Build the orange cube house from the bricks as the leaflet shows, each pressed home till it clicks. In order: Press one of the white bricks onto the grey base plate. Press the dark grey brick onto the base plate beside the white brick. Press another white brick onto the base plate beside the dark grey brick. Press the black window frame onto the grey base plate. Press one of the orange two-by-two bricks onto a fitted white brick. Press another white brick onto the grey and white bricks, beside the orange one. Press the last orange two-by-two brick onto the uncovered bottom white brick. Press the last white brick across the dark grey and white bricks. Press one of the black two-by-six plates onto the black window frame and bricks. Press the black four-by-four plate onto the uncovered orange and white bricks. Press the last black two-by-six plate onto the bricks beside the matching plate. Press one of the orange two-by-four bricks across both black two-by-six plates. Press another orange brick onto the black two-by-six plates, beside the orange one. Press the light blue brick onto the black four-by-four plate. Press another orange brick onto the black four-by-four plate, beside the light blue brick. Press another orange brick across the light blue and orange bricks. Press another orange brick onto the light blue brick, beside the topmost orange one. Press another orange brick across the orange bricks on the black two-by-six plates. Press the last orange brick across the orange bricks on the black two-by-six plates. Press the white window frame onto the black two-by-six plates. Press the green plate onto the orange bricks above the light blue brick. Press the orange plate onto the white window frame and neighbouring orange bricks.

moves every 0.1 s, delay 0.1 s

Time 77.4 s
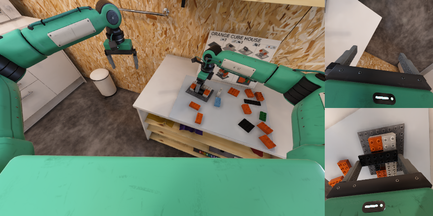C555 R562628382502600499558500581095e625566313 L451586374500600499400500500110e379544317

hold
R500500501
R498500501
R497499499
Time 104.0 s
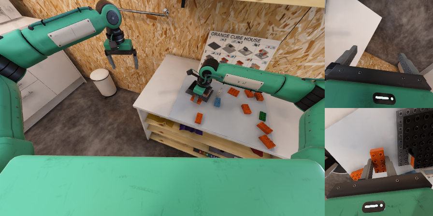C555 R553626359501600500558500581031e630565309 L451586374500600499400500500110e379544317

R508485547e482489517
R508496547e480495517
R507503538
R504506525
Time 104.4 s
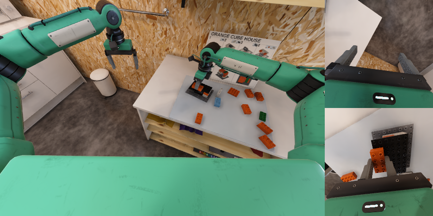C555 R557621380501600499558500582031e622563316 L451587374500600499400500500110e379544317

R502504512
R501501503
hold
hold
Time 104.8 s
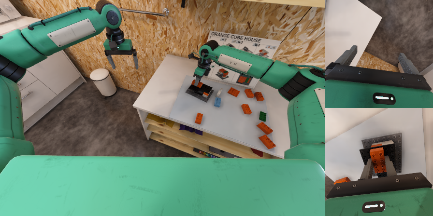C555 R557623385501600500557500582031e620563317 L451587374500600499400500500110e379544317

hold
hold
R499499498
hold
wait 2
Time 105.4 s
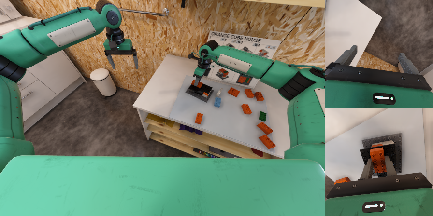C555 R557623385501600500557500582031e620563317 L451587374500600499400500500110e379544317

R500503499
R500505499501499500500
R501503499
R502500499
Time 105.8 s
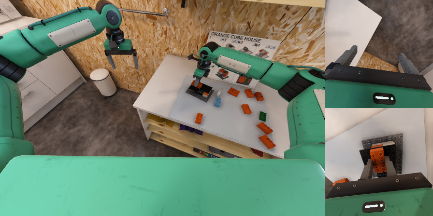C555 R557624385501600500557499582031e621564316 L451587374500600499400500500110e379544317

R502500500
R501500501
R499500501
R497500500
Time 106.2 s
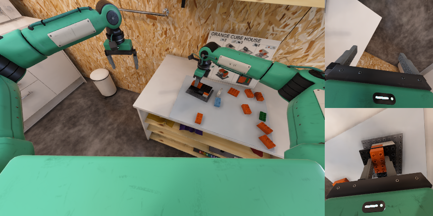C555 R557624385501600500557499582031e620564317 L451587374500600499400500500110e379544317

R498500498
R499500497500500500500
R500500498
R501501499
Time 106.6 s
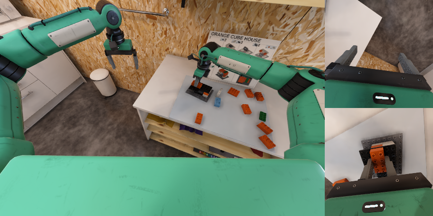C555 R557624385501600501557499582031e620564317 L451587374500600499400500500110e379544317

R500502499
R500505499
R500509499
R500512498
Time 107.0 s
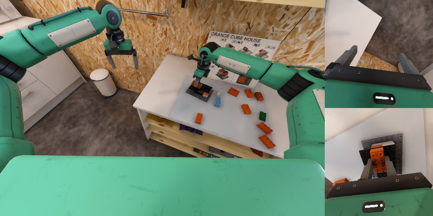C555 R557625385501600501557499582031e620564317 L451586374500600499400500500110e379544318

R501515498
R501516498
hold
hold
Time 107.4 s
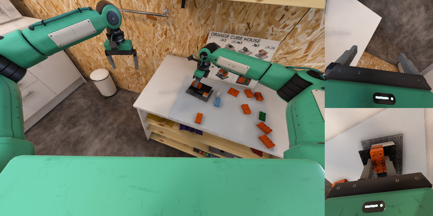C555 R558626386501600501557499582031e620565318 L451587375500600499400500500110e379544318

R500508498500500500500
R500502499500500500513
R500501499
hold
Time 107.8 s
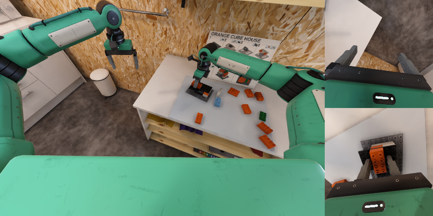C555 R557626385501600500557499582044e620565316 L451587374500600499400500500110e379544317

hold
hold
R500498499
hold
hold
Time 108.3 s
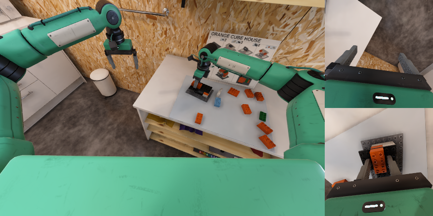C555 R557626385501600501557499582044e620565316 L451586374500600499400500500110e379544317

hold
R500489499
R500479496
R499480482500498500500
R498488466500496500512
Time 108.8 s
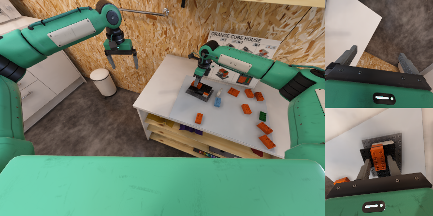C555 R557620383501600501557499582044e623562315 L451587374500600499400500500110e379544317

R498494456500496500500
R497499450500495500520
R497506448499495500500
R497511449499495500511e516503484
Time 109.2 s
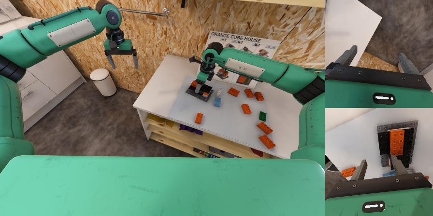C555 R556619364501600502550498586067e632563308 L451586374500600499400500500110e379544317

R497513450499495500500
R497513449499495500500
R497515451499495500500
R497518454499495500500
